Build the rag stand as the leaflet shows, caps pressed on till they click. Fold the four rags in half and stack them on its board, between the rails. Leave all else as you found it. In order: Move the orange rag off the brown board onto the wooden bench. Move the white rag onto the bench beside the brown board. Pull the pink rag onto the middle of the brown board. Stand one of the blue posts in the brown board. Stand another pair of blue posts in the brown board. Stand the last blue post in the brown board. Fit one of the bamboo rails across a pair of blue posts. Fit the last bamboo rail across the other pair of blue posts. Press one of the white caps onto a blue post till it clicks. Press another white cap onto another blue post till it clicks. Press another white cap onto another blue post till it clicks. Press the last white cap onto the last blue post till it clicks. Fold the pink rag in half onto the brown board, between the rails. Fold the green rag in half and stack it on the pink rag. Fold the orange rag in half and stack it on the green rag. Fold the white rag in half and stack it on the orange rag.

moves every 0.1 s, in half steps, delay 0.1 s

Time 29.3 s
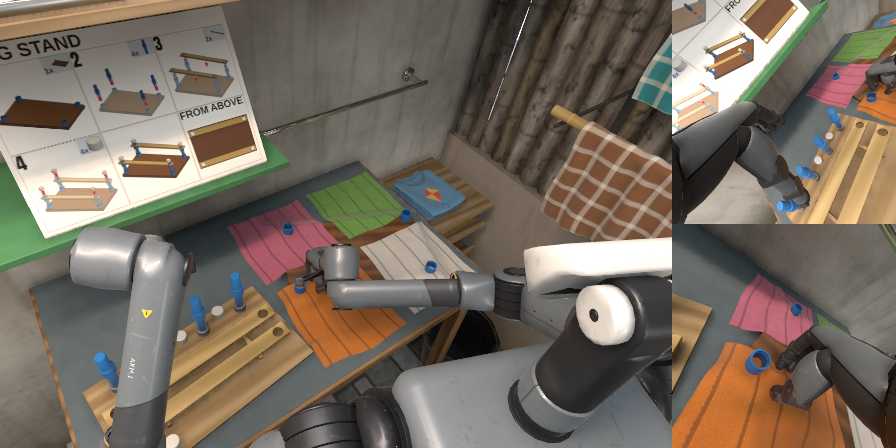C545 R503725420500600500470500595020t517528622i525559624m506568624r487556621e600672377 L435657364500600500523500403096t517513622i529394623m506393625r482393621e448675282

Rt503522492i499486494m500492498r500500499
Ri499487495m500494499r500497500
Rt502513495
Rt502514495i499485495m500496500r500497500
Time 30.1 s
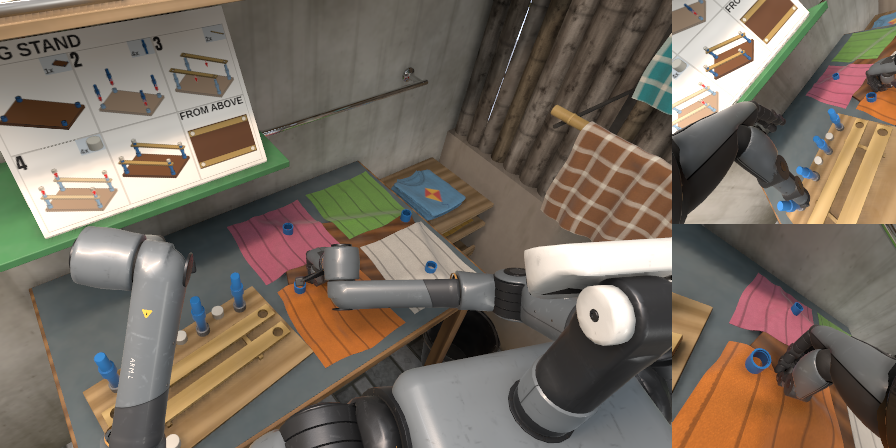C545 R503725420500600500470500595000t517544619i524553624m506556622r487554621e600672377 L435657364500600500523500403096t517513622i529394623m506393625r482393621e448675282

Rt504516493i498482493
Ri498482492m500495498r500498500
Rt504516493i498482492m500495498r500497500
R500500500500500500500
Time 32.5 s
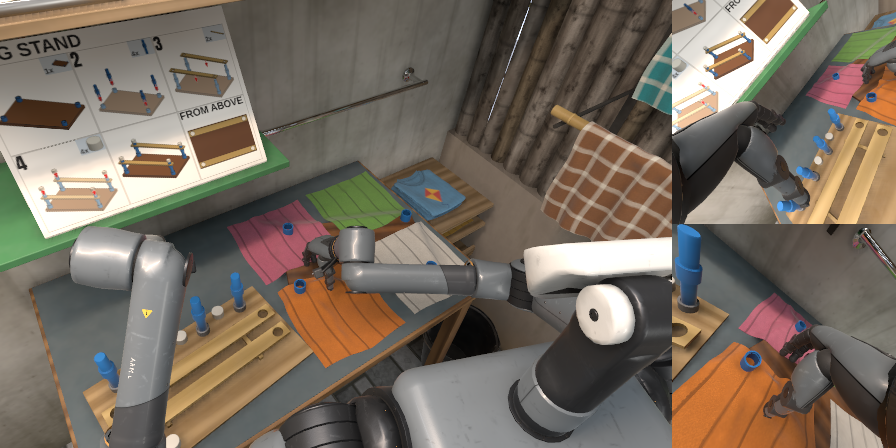C545 R505715420500600500443500582078t516499624i528592626m506593625r483594622e608668381 L435657364500600500523500403096t517513622i529394623m506393625r482393621e448675282

R510498505500464502500i500502500
R512500505500466500500e525478512
R512500505500466500500
R512500505500464500500
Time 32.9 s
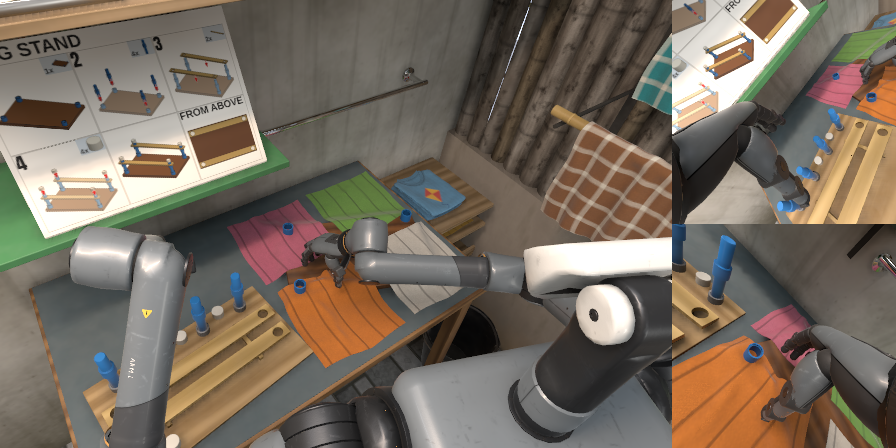C545 R508715421500600500424500565085t517496624i528598625m506597625r483597621e614665383 L435657364500600500523500403096t517513622i529394623m506393625r482393621e448675282

R512500505498466500500
R512500505498466500500
R510498503500466500500
R512500503500466500500
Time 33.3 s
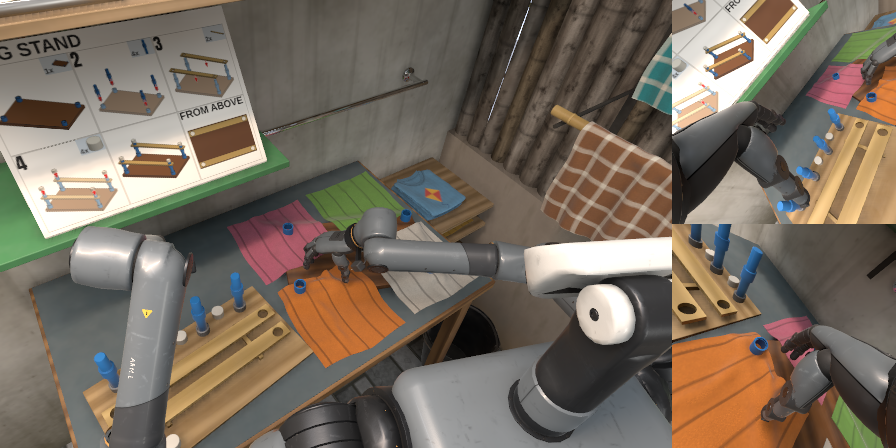C545 R510715421500600500410500543085t517496624i528598625m506597625r483597621e618660385 L435657364500600500523500403096t517513622i529394623m506393625r482393621e448675282

R510500505500464500500
R512500505500464500500
R512500505500466500500
R512500505500466500500
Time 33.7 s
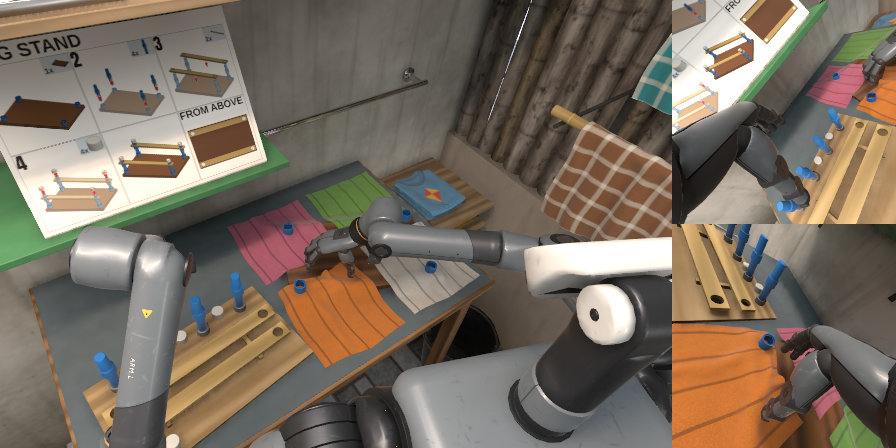C545 R512715422500600500401500517085t517496624i528598625m506597625r483597621e619656386 L435657364500600500523500403096t517513622i529394623m506393625r482393621e448675282

R510502503500464498500
R510502503500466498500
R510504505500466500500
R510504505500464500500
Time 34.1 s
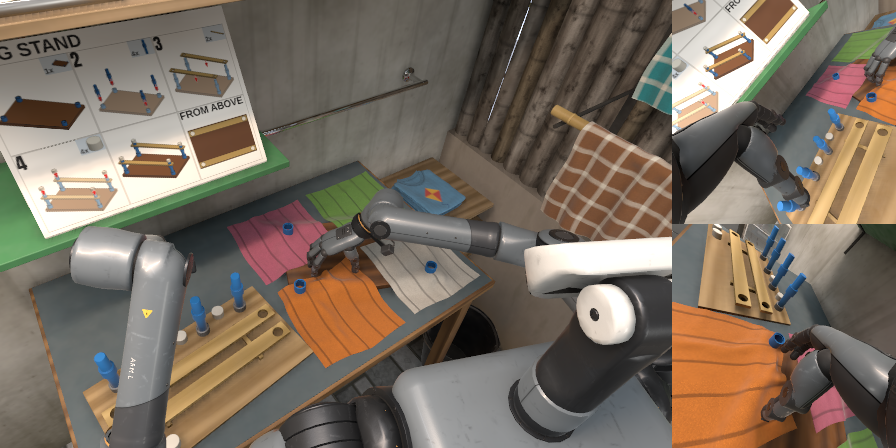C545 R515716423500600500400500491085t517496624i528598625m506597625r483597621e616655387 L435657364500600500523500403096t517513622i529394623m506393625r482393621e448675282

R512508503500464500500
R510512503500466500500
R508518502500468500500
R504524502500472500500
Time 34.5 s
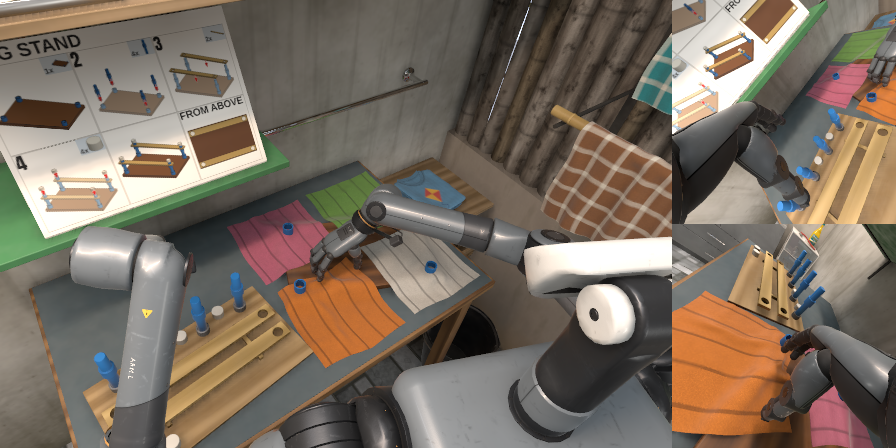C545 R517718424500600500406500465085t517496624i528598625m506597625r483597621e611655387 L435657364500600500523500403096t517513622i529394623m506393625r482393621e448675282

R504526502500480498500
R502520500500486498500
R502510500
R500504500500498500500
